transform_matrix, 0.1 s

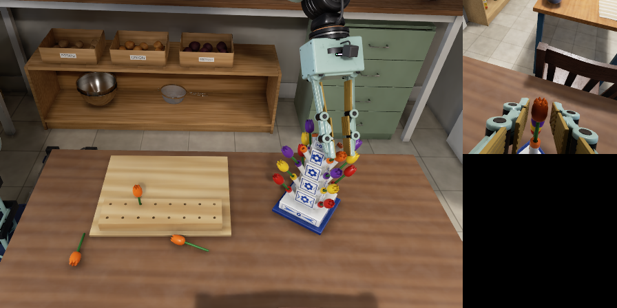R 1109 -326 288, 10 -64 -76, -99 -15 0, 34. Base. Camera 792 -1002 870, 8 74 -66, 100 -6 5
matrix: 0.116 -0.988 0.100 1.109 -0.753 -0.153 -0.640 -0.326 0.648 -0.001 -0.762 0.288; gripper: 0.034
base: 0.000 0.000 0.000

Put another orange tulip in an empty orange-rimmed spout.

matrix: 0.116 -0.988 0.100 1.108 -0.754 -0.153 -0.639 -0.324 0.647 -0.001 -0.762 0.294
